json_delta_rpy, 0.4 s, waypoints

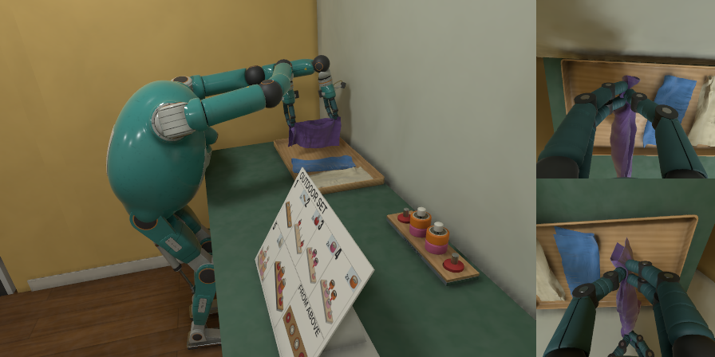R 519 109 161, 9 0 -100, -2 100 0, 0, tips 0 -7 147, 12 8 148, -12 8 149. L 712 112 164, 23 -2 -97, 2 -100 2, 0, tips 0 5 146, 12 -5 148, -12 -7 146. Base. Camera 196 -1453 667, 11 89 -43, 98 -16 -9

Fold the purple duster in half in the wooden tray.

{"right": {"position": {"x": 0.8, "y": -27.8, "z": -4.6}, "rotation": {"roll": -1.4, "pitch": -1.0, "yaw": 0.0}, "thumb": {"thumb_x": 0.0, "thumb_y": 15.3, "thumb_z": -6.9}, "index": {"index_x": 0.0, "index_y": -11.6, "index_z": -4.5}, "middle": {"middle_x": 0.0, "middle_y": -14.0, "middle_z": -6.1}}, "left": {"position": {"x": 1.5, "y": -29.2, "z": -5.2}, "rotation": {"roll": -1.5, "pitch": -2.9, "yaw": -0.1}, "thumb": {"thumb_x": 0.0, "thumb_y": -12.6, "thumb_z": -6.2}, "index": {"index_x": 0.0, "index_y": 12.1, "index_z": -5.8}, "middle": {"middle_x": 0.0, "middle_y": 7.9, "middle_z": -3.5}}, "base": {"forward": -0.1, "left": 0.1, "turn_left": 0.0}}
